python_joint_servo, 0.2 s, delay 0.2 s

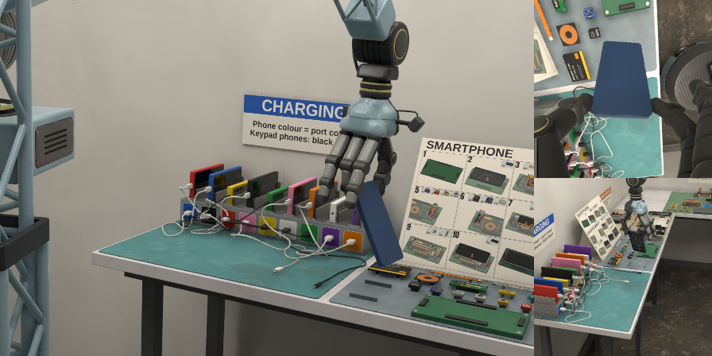R joints 79 50 36 94 145 -49 4, 477 -582 201, 0 3 -100, -84 54 1, 73, tips 0 -51 175, 30 95 177, 0 46 177, -30 94 177. Torso joints 645. Camera -938 -542 495, 97 10 -20, 12 -99 5
arm.servo_j([1.383, 0.875, 0.630, 1.632, 2.531, -0.861, 0.062])
arm.gripper.move(0.073)
arm.move_thumb(0.000, -0.051, 0.175)
arm.move_index(0.030, 0.095, 0.177)
arm.move_middle(0.000, 0.046, 0.177)
arm.move_ring(-0.030, 0.094, 0.177)
torso.move(0.645)

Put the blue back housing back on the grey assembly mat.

arm.servo_j([1.503, 0.935, 0.752, 1.619, 2.519, -0.861, 0.400])
arm.gripper.move(0.059)
arm.move_thumb(0.000, -0.045, 0.175)
arm.move_index(0.030, 0.095, 0.176)
arm.move_middle(0.000, 0.035, 0.176)
arm.move_ring(-0.030, 0.095, 0.176)
